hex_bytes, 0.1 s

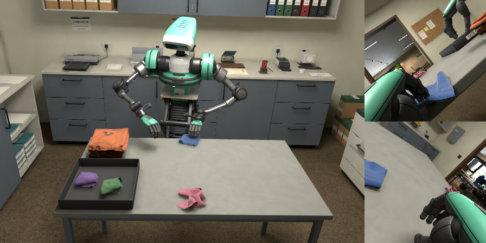R -137 933 1706, 22 96 -18, 76 -29 -59, 26, tips 15 26 125, 21 68 125, 4 68 125, -13 68 122, -28 70 110. L 93 1005 1831, -19 75 -63, 21 66 72, 4, tips 16 -42 121, 21 -59 123, 4 -62 124, -13 -60 122, -28 -62 109. Base. Camera 1012, 1 44 90, 100 -3 0

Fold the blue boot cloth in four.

800800800800800800B91800800800800800800800800800800800800800800800800800800800800800FFF7F683D8217FA7EA80980080080080081E8027FF817800800800800
